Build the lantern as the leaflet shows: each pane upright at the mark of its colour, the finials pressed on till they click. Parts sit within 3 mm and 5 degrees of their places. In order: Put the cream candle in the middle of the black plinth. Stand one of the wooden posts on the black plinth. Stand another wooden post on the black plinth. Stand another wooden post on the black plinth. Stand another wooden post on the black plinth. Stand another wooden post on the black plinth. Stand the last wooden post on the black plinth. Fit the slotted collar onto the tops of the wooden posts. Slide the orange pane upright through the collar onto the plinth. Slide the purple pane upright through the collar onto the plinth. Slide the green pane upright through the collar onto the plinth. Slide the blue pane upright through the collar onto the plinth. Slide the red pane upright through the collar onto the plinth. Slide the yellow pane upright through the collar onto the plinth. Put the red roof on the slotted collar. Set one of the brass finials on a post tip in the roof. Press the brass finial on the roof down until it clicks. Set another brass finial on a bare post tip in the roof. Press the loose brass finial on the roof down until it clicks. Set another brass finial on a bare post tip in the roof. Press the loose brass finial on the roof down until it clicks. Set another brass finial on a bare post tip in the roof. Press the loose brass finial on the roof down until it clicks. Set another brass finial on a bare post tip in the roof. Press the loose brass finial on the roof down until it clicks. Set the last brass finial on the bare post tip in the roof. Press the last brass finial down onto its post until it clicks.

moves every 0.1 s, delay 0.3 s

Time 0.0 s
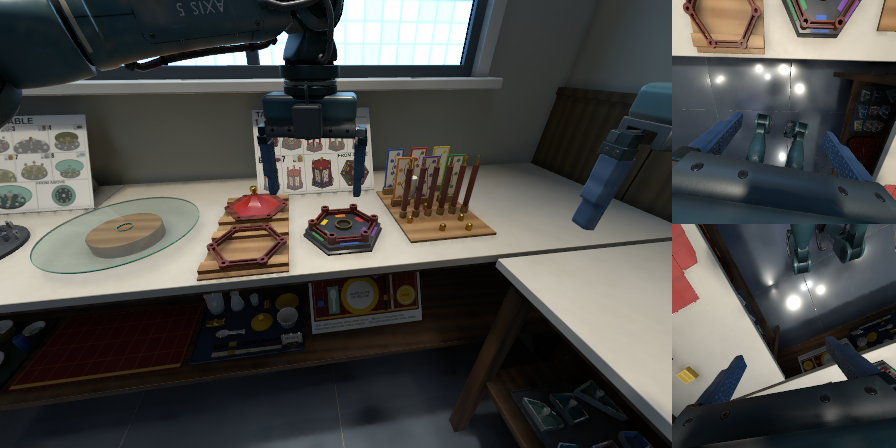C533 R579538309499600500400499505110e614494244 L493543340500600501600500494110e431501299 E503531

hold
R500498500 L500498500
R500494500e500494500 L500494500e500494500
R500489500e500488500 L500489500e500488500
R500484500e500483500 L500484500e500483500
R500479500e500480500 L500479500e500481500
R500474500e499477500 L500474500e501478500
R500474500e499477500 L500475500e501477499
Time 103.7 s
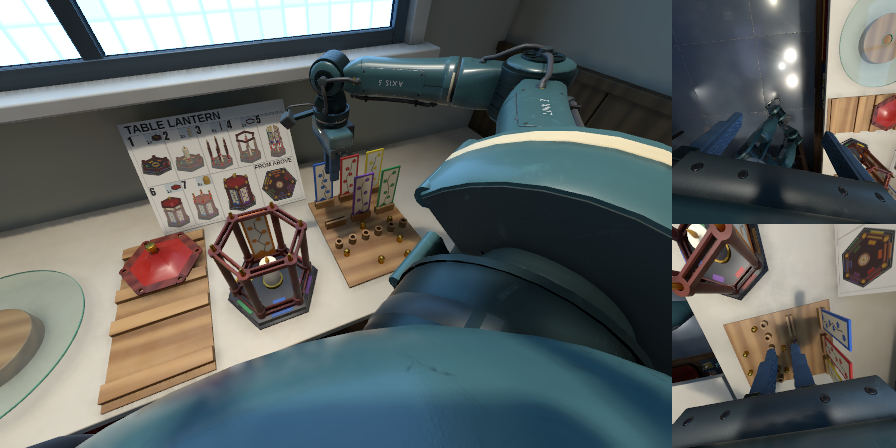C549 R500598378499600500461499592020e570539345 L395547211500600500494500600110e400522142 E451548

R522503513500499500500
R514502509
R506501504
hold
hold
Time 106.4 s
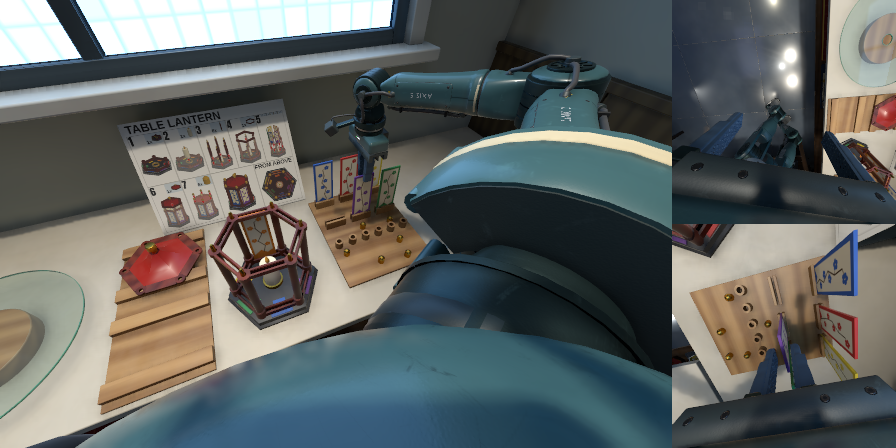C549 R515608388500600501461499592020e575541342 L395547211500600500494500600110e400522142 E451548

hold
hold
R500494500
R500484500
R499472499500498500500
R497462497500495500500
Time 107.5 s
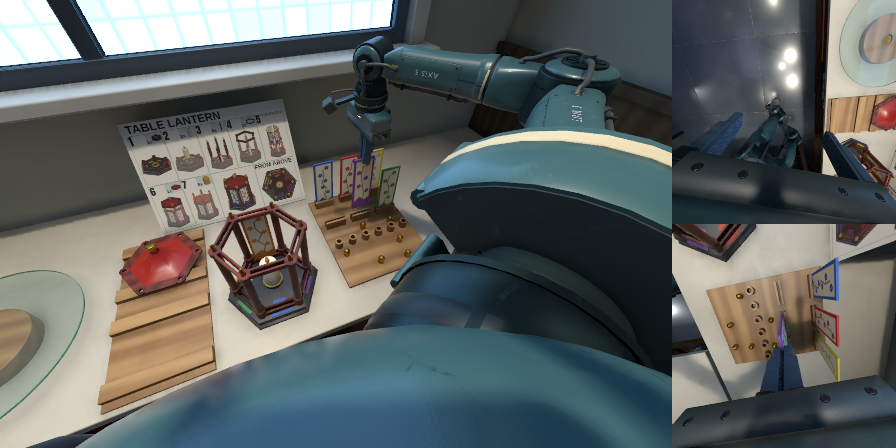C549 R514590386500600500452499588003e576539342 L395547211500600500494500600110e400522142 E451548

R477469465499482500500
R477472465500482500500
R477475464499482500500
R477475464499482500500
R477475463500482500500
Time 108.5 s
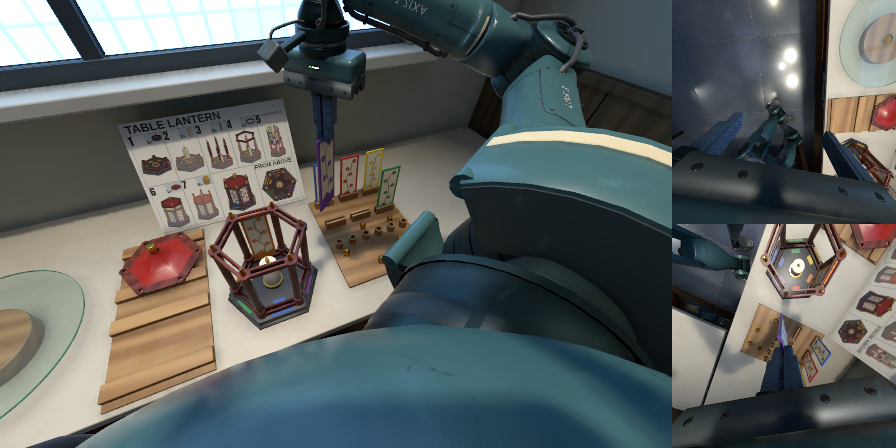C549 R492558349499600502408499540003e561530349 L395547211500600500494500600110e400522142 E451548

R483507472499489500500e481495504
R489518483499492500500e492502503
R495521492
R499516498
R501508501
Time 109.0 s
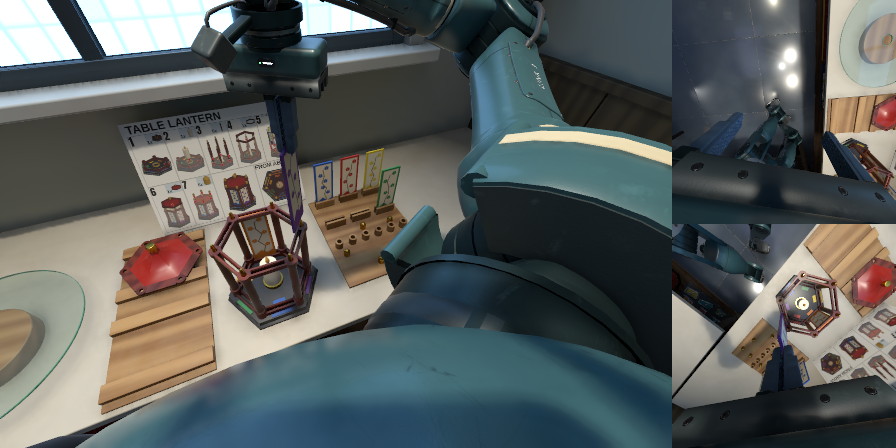C549 R481555331500600501401500515003e549525352 L395547211500600500494500600110e400522142 E451548

hold
hold
hold
R500500500
R500502500501499500500
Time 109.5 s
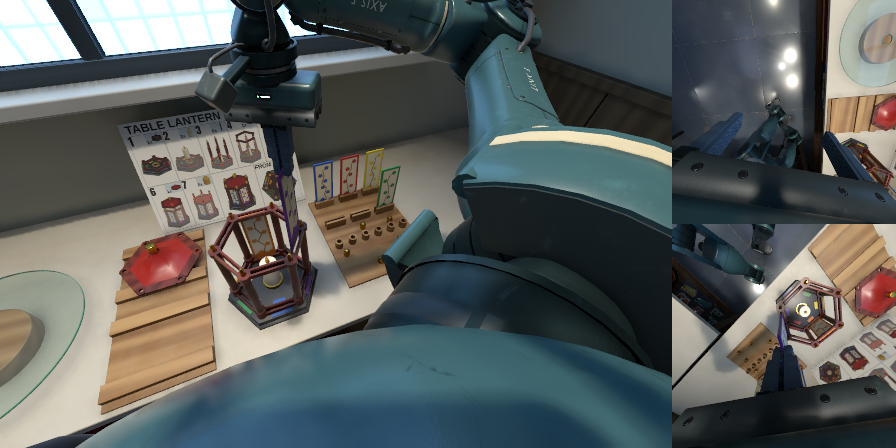C549 R481561330500600501401499513003e550527352 L395547211500600500494500600110e400522142 E451548

R500504501
R500505501
R500505500
R500505500
R500505500
R500505500
R500505500
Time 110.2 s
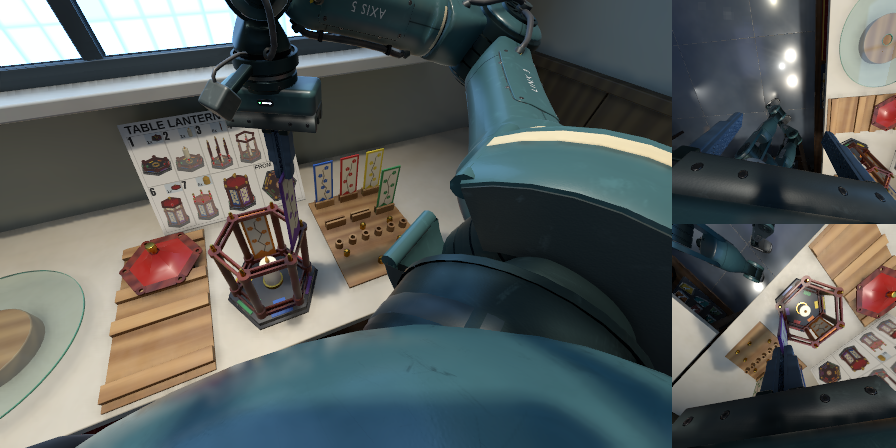C549 R480563330500600502401499512003e550528352 L395547211500600500494500600110e400522142 E451548

R500505500
R500504500
hold
hold
hold
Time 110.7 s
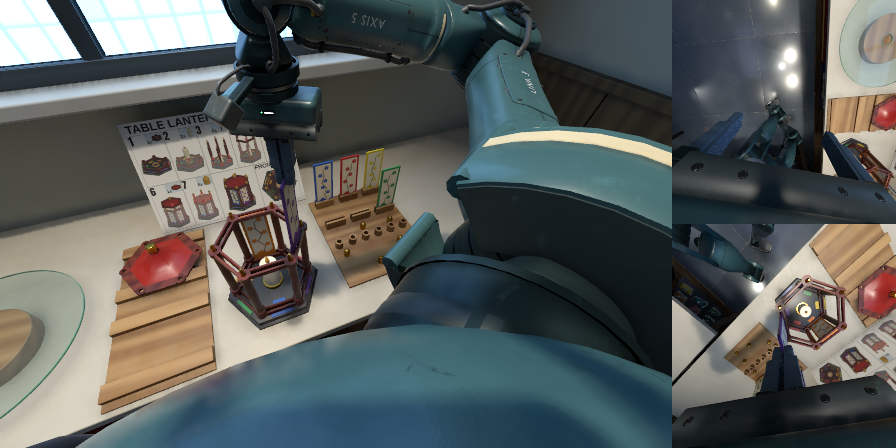C549 R480566330499600502401499512003e551529352 L395547211500600500494500600110e400522142 E451548

R501512500
R501525500
R501538500
R501544500501500500500
R501545500
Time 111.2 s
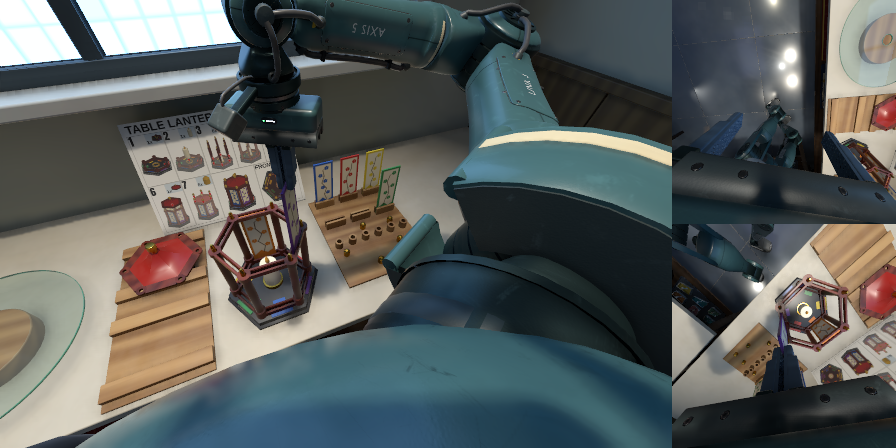C549 R481571330499600502401499512003e552531352 L395547211500600500494500600110e400522142 E451548

R501541500
R501535500e502508500
R501527500e498504499
R500514500
R500504500
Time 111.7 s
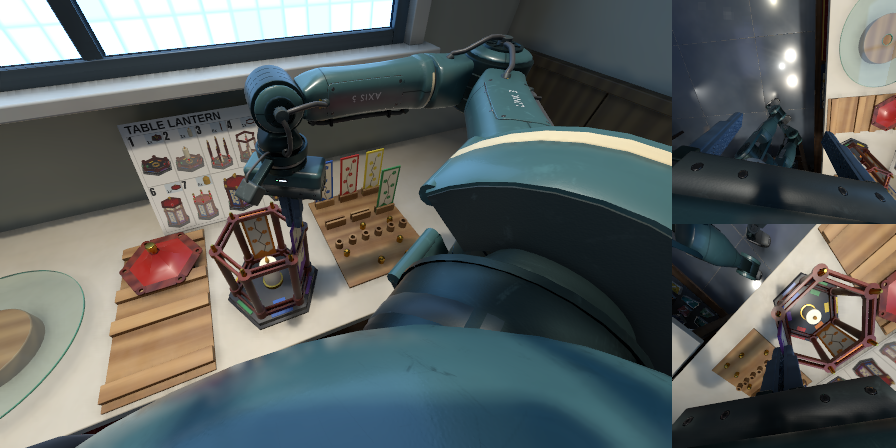C549 R481593330499600502401499512003e553538352 L395547211500600500494500600110e400522142 E451548

hold
hold
R500500500
R500502499
R499503499500500501500
R500504500
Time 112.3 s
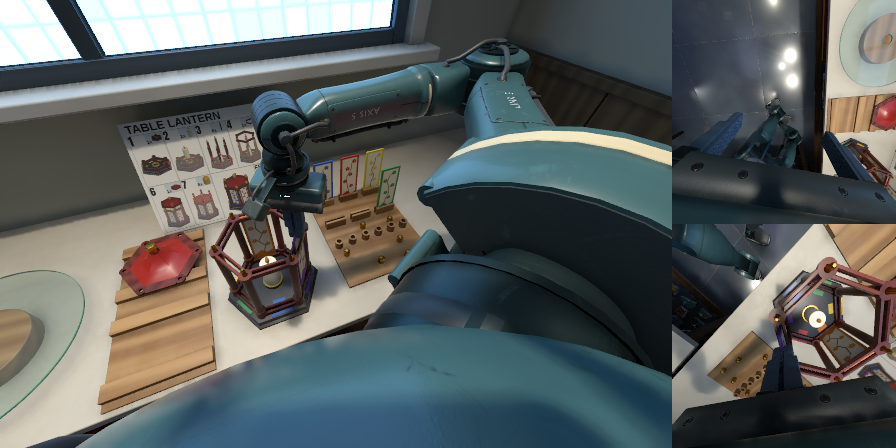C549 R481596330499600502401499512003e553538352 L395547211500600500494500600110e400522142 E451548

R500505500
R500506500
R500506500
R500505500
R500505500
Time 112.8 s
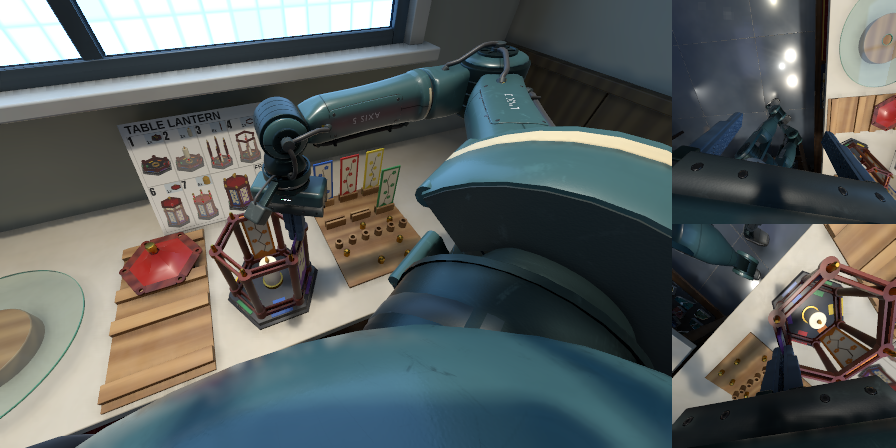C549 R480599330498600502401498512003e553539352 L395547211500600500494500600110e400522142 E451548

R500505500
R500505500
R500503500
R500500500
hold
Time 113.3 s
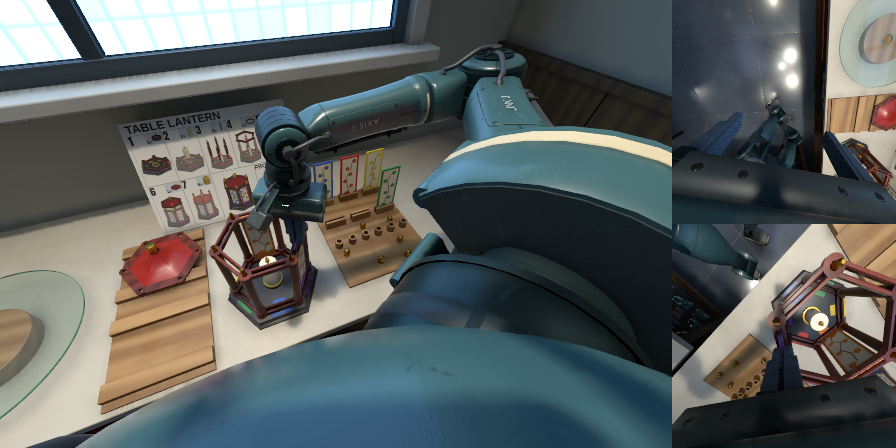C549 R480601330498600502401498512003e553540352 L395547211500600500494500600110e400522142 E451548

hold
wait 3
R500500500500500500517
hold
hold
hold
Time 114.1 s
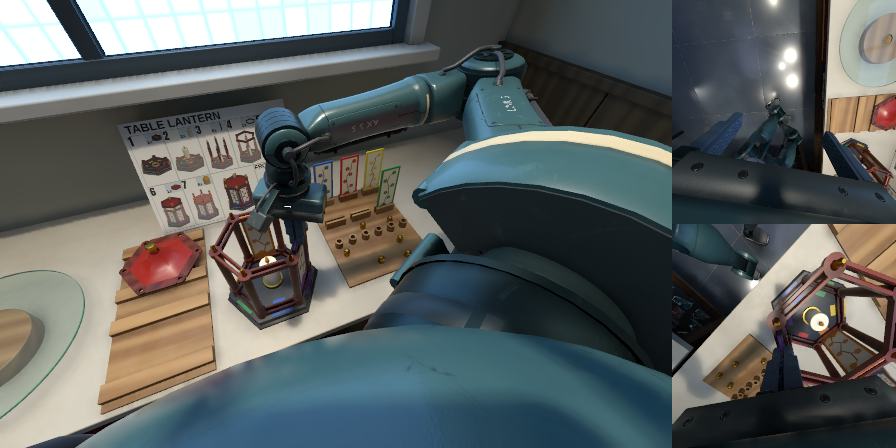C549 R480601330498600502401498512003e553540352 L395547211500600500494500600110e400522142 E451548

R500499500
R500491500
R501480501
R508476510500504500500
R518479521499510500500
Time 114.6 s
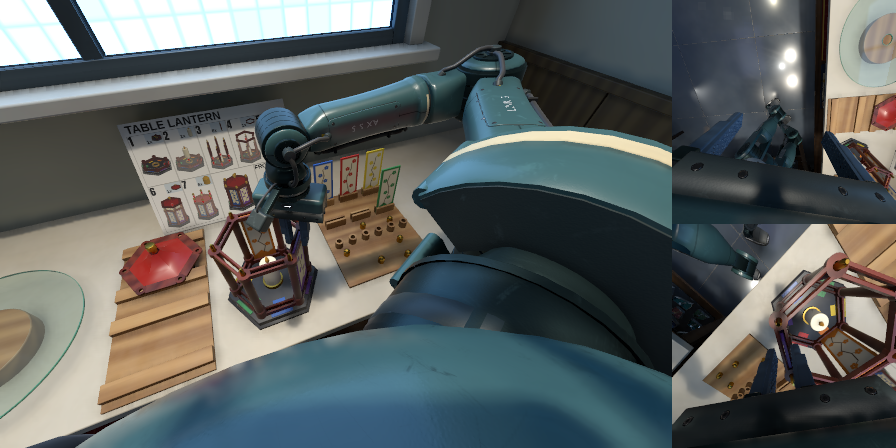C549 R480601330498600502401498512020e553540352 L395547211500600500494500600110e400522142 E451548

R527489532499515500500
R533499540500517500500
R535505541500518499500
R534506540500518499500
R533506539500518499500
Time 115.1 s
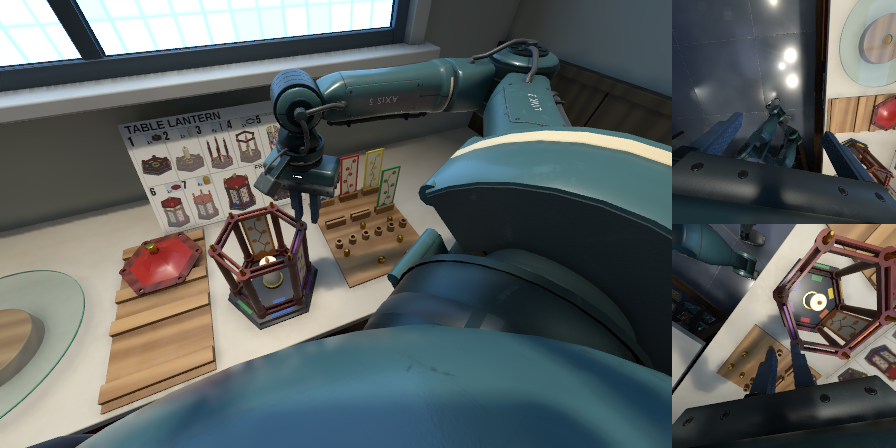C549 R489592340498600501404498527020e567538347 L395547211500600500494500600110e400522142 E451548

R532506538500519500500
R531506537500519500500
R531506537500519499500
R532506538500518499500
R532506538501518500500
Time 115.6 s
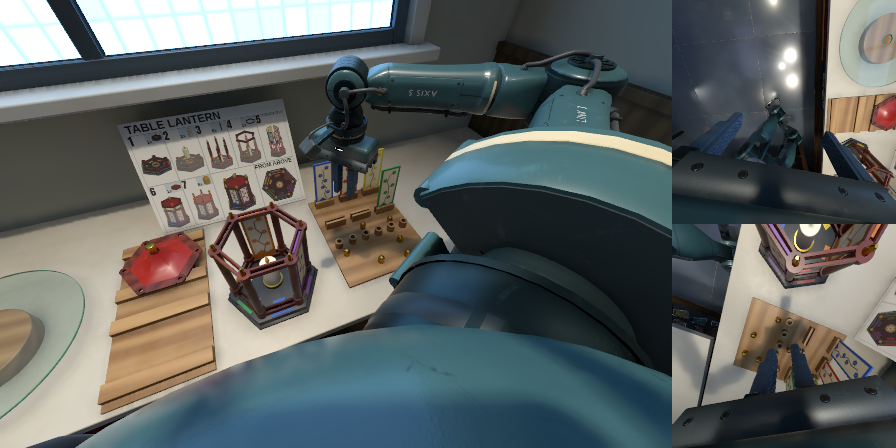C549 R506595361499600501419499558020e580539339 L395547211500600500494500600110e400522142 E451548

R533506539501518500500
R533506539500518500500
R530506536500516500500
R526505531500513500500
R521503525501510499500
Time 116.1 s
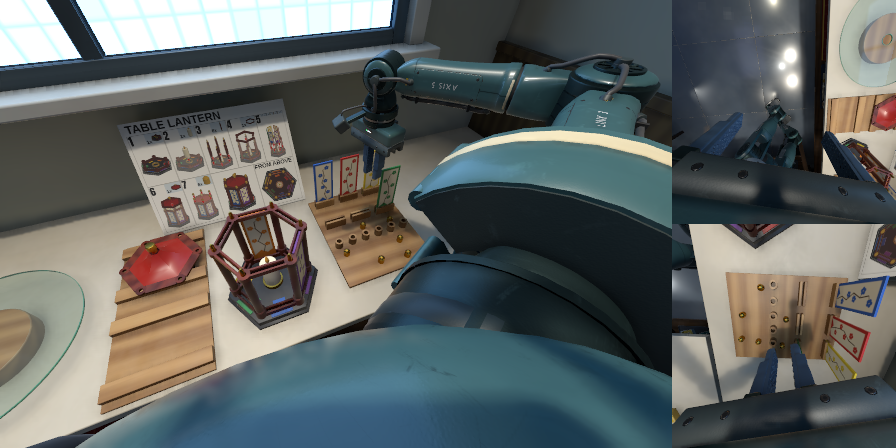C549 R522598382499600500443499582020e583539336 L395547211500600500494500600110e400522142 E451548

R516503519501507499500
R509502511
R503501504500501500500
hold
hold
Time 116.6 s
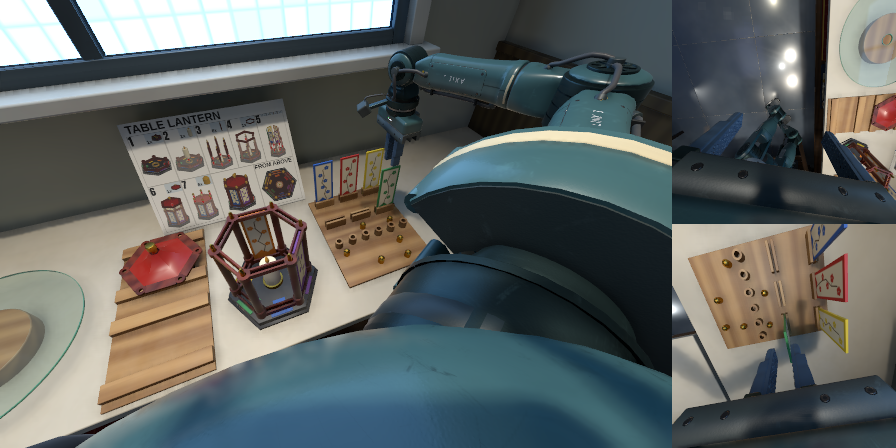C549 R534601396499600500460500592020e582539337 L395547211500600500494500600110e400522142 E451548

R500508500
R499517500500501500500
R499519500
R500515500
R501508500
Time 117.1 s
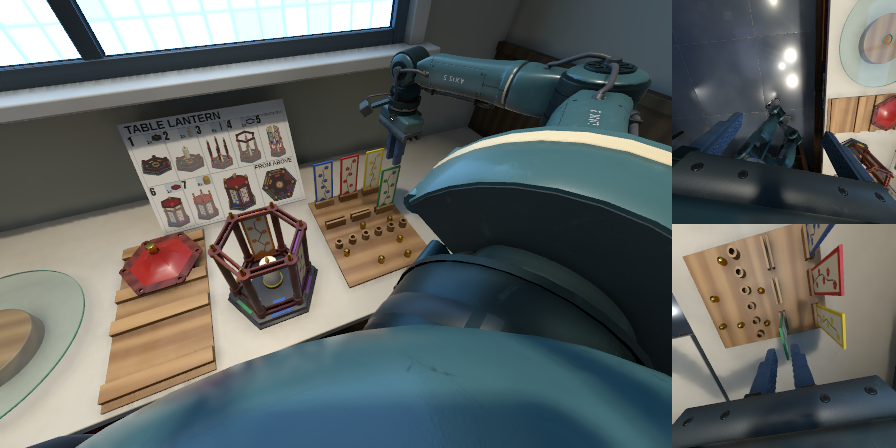C549 R534603396499600500460500592020e581539338 L395547211500600500494500600110e400522142 E451548

hold
R500500500
hold
R500500500500500500480
hold
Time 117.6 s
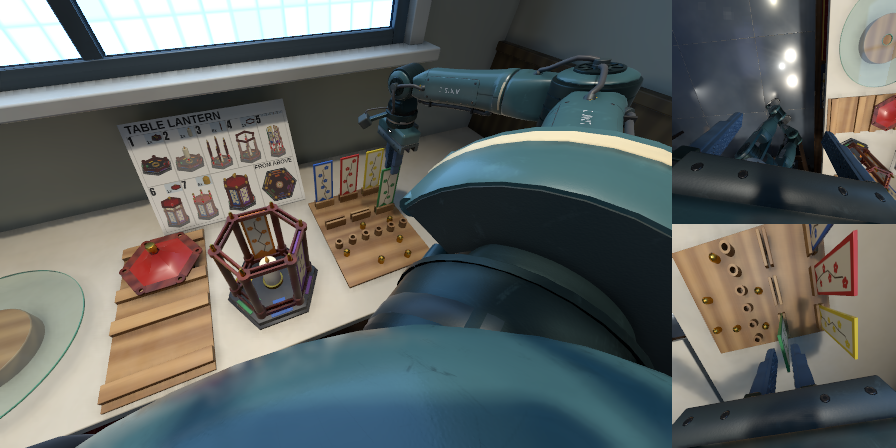C549 R534608396499600500461500592020e581540338 L395547211500600500494500600110e400522142 E451548

hold
hold
R500498500
R499488500
R499476500
R496465497500502501500
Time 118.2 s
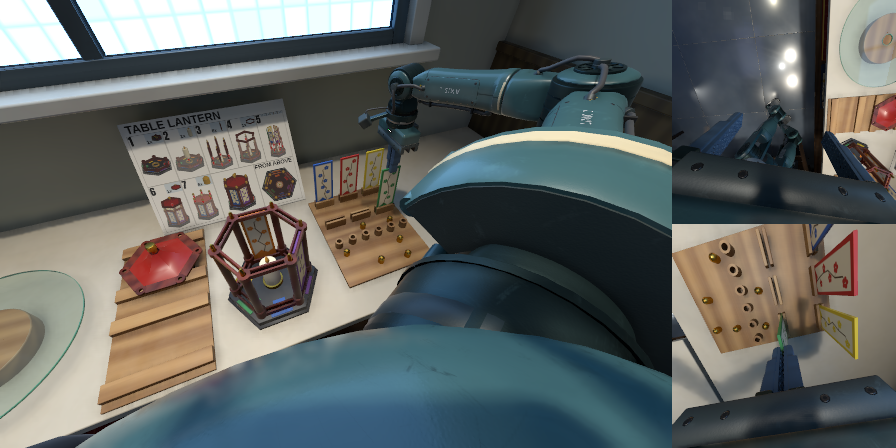C549 R534608396499600500461500592003e581540338 L395547211500600500494500600110e400522142 E451548

R492458493500505501500
R484456486500508500500
R475458478500510500500
R468464472499512500500
R465468469499512500500
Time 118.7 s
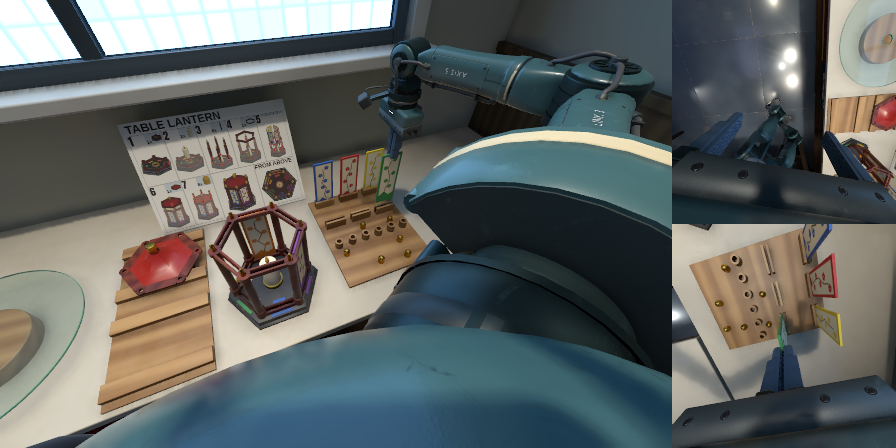C549 R531592394498600500465499594003e582539337 L395547211500600500494500600110e400522142 E451548

R464472467499512500500
R463475465500513500500
R461477464500514501500
R461478464499514501500
R461480464499514500500e475493514
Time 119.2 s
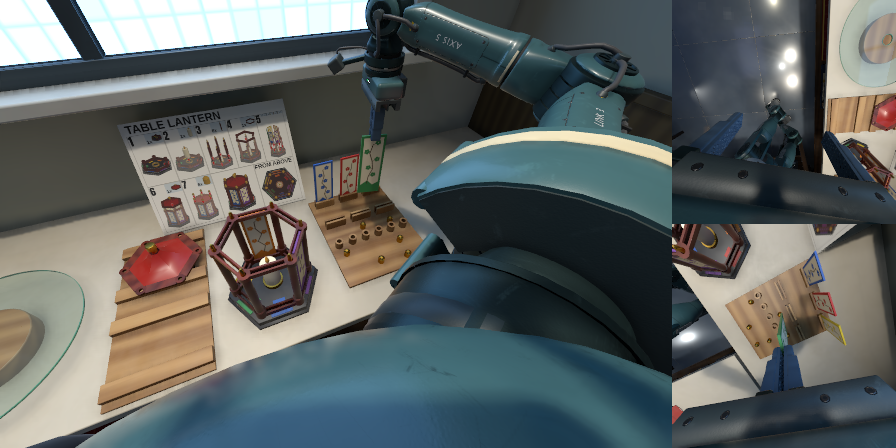C549 R515574378499600501486499599003e578538341 L395547211500600500494500600110e400522142 E451548

R461480464499514500500e472490514
R461480464499514500500
R461480464500514500500
R460480463500514500500
R460480463499514501500e461484510
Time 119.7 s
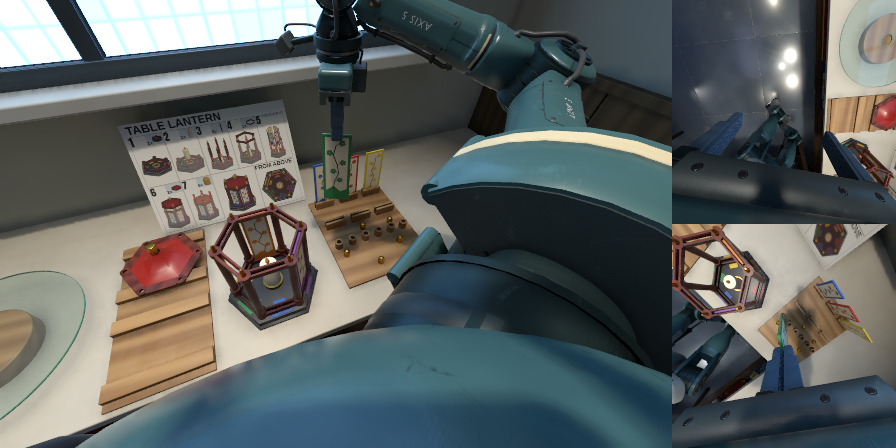C549 R495563359499600501512499599003e564534348 L395547211500600500494500600110e400522142 E451548

R461481463499514501500e462473505
R461482463500514501500e461469501
R460484463500513500500e458472499
R460488462499512500500e458471495
R460495462499512501500e459475493
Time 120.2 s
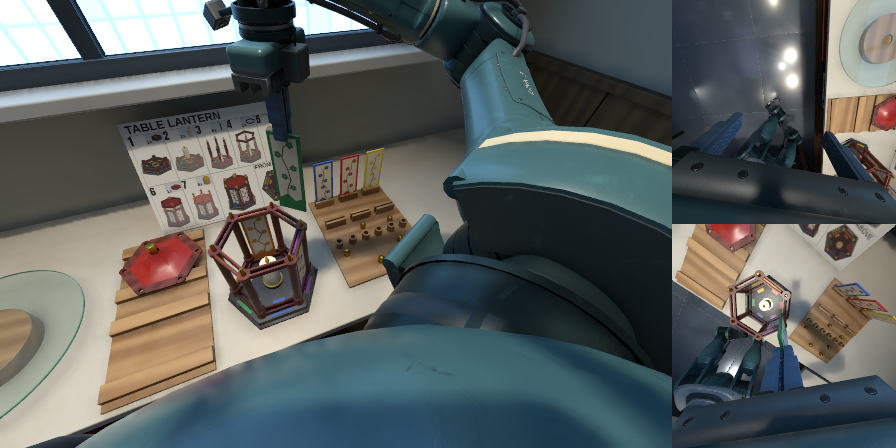C549 R475553339499600501536499593003e543523352 L395547211500600500494500600110e400522142 E451548

R463503465500511501500
R472516474500509500500
R483526484500507500500
R493528493500504501500
R499523498
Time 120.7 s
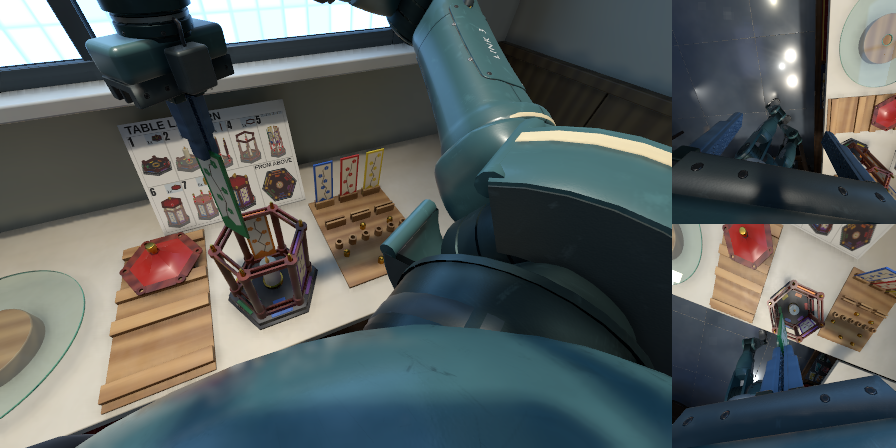C549 R455550320499600501555499583003e521514349 L395547211500600500494500600110e400522142 E451548

R500513500
hold
R500500500
hold
hold
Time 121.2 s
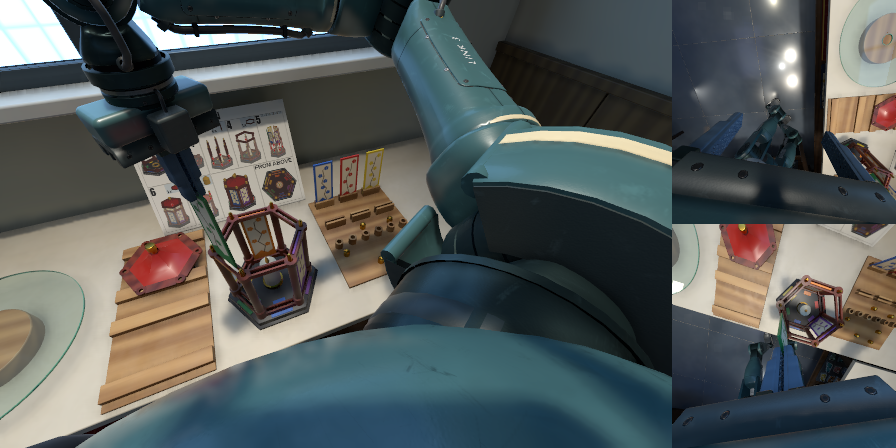C549 R452561317498600501560500580003e520517350 L395547211500600500494500600110e400522142 E451548

R499501501500501499500
R497502503
R497504502
R499505501
R500505500
R500504500
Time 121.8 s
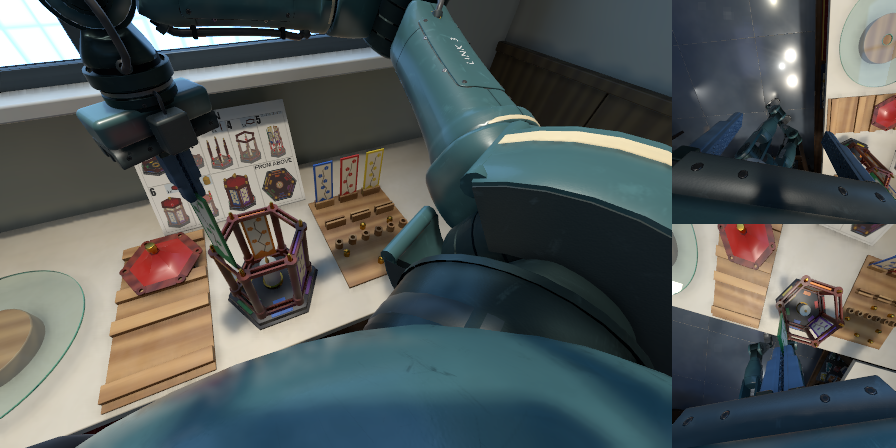C549 R451562317499600501560499580003e519517350 L395547211500600500494500600110e400522142 E451548

R500505500
R500505500
R501505500
R500504500
R500503500
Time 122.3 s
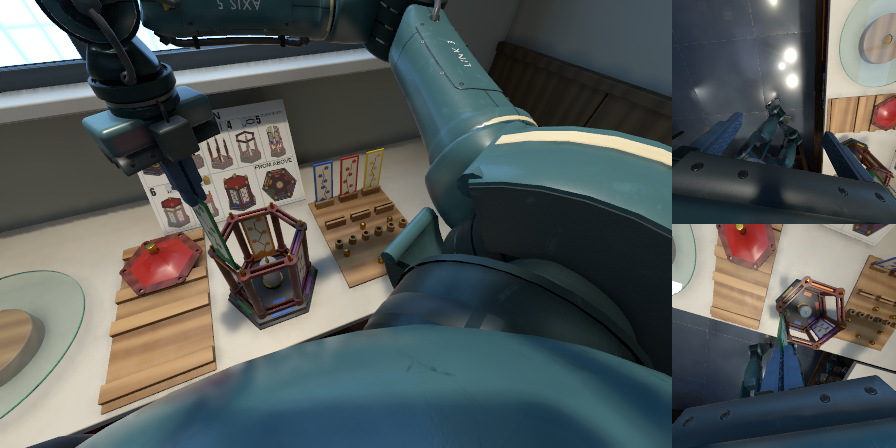C549 R451564317499600501560500580003e519519350 L395547211500600500494500600110e400522142 E451548

hold
hold
hold
R500512500
R500525500
